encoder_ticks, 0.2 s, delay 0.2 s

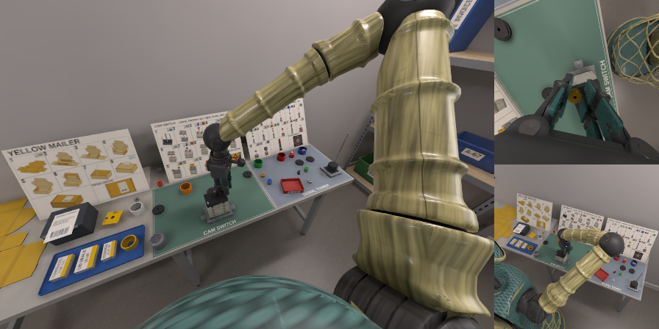R joints 135 31 42 127 -67 -54 14, 564 -99 135, 0 1 -100, -85 53 1, 23. Torso joints 542. Base. Camera 129 -31 638, 70 -27 -66, -36 -93 0
3587,2402,2530,3497,1290,1437,2211,23,542,0,0,2048

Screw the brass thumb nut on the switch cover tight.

3627,2357,2481,3499,1339,1489,2554,38,542,0,0,2048
